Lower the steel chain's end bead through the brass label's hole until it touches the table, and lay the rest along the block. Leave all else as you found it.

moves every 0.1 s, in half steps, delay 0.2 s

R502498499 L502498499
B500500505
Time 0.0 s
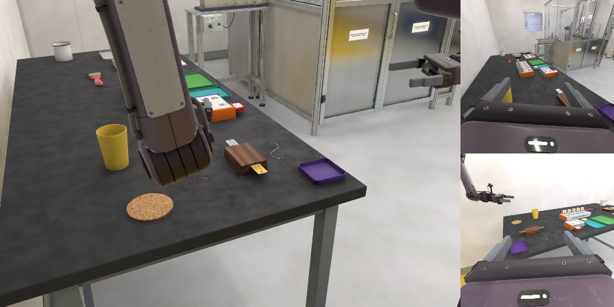C528 R604569494401510495494496600110e710504452 L473563437494511599599512505110e474483354

B500500518
B500500535
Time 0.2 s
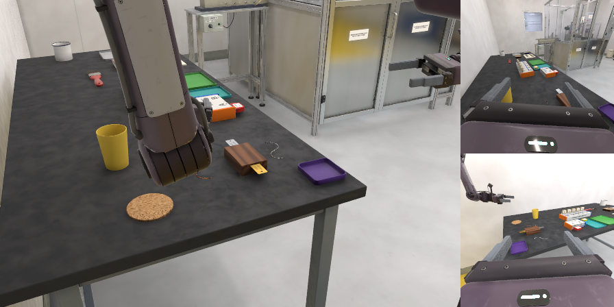C528 R604569494401510495494496600110e710504452 L472563437494511599599512505110e474483354

B500500550
B500500560
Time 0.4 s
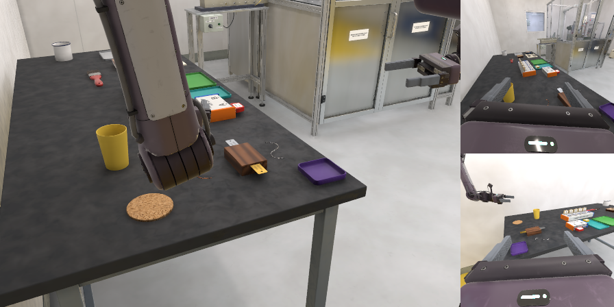C528 R601569494401510491491496599110e709504454 L471563432490511599599512509110e475483352

B500500565
B500500564
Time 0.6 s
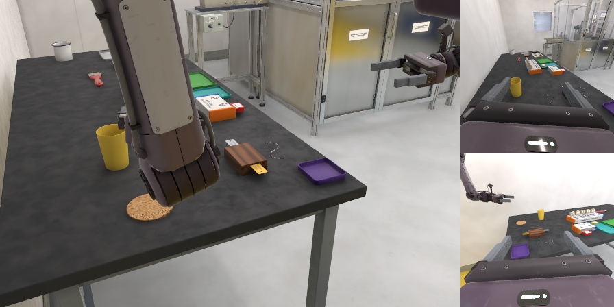C528 R591569494402510483482496598110e703504462 L467563421482511598598512517110e478483342

B500500557
B500500546
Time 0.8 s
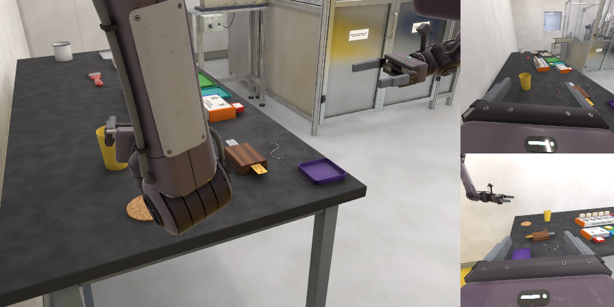C528 R580569492404510473473496596110e695504472 L464563407472511595596512526110e482483330

R504500499 B500500531
B500500514
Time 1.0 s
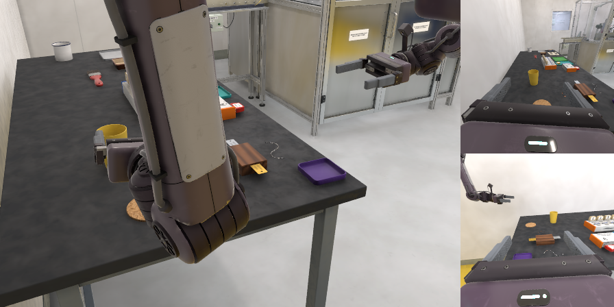C528 R571569489407510465465496593110e686504480 L463563396464511593593512534110e488483320

hold
hold
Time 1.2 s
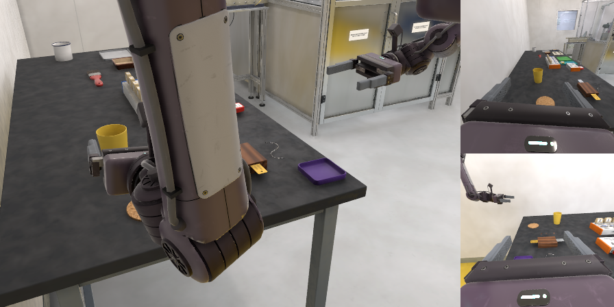C528 R567569488408510461461496592110e681504484 L462563390461511591592512538110e491483314

R494510505500504493472 B500500500
R480522510501510484500
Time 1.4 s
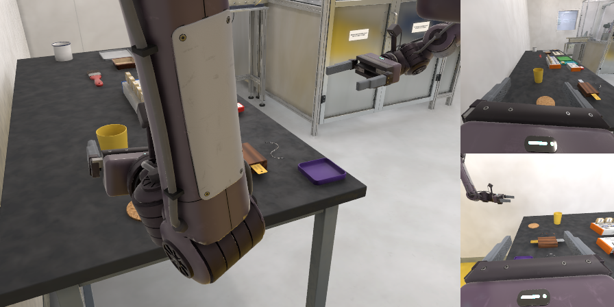C528 R567569488408510461461496592110e681504485 L462563390461511591592512538110e492483313

R468536514503514478500
R460546517504516472500
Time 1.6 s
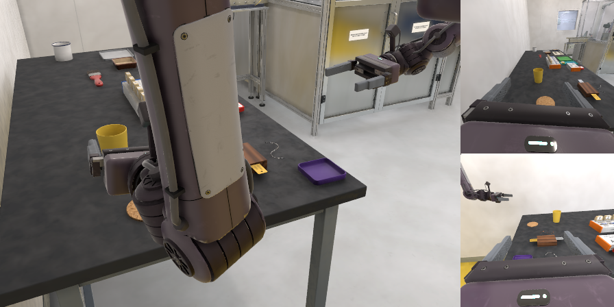C528 R566571489408513464463498593110e681504485 L462563390461511591592512538110e492483313

R455548520504518468500
R457548522504520468500
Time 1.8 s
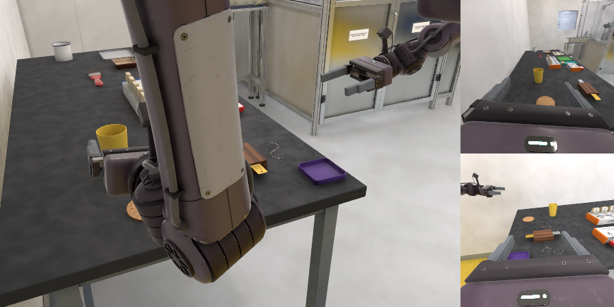C528 R562576491408522469468500595091e679505485 L462563390461511591592512538110e492483313

R458550524504520468500
R458552524504520468500
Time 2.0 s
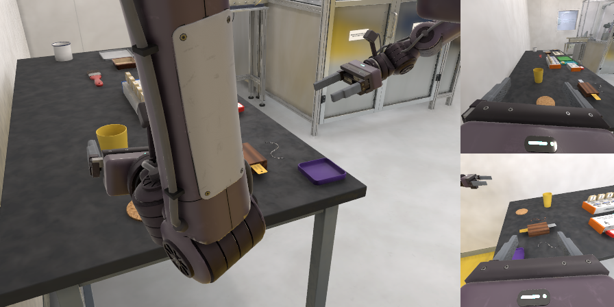C528 R556581493409534476475502597082e677507486 L462563390461511591592512538110e492483313

R457550522504520468500
R458550521505520466472
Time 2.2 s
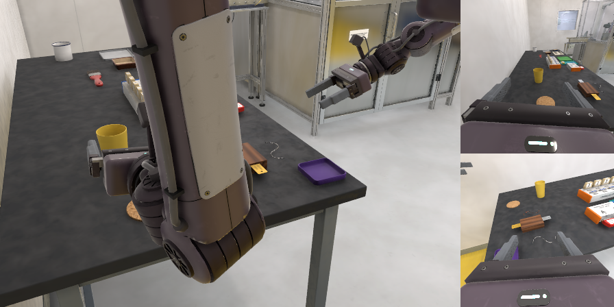C528 R551587496412545483482503598082e673510487 L462563390461511591592512538110e492483313

R459550522504520465500
R459550522502520466500
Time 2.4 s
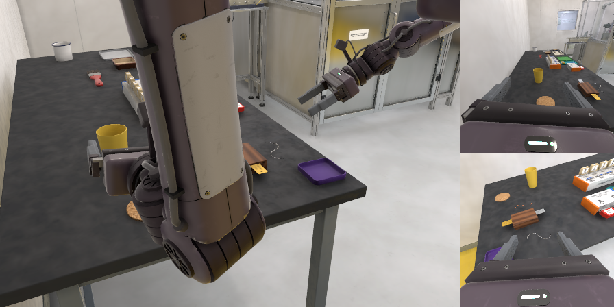C528 R546593498417555490490504599082e668513488 L462563390461511591592512538110e492483313

R459548522503518470500
R463544520504518472500
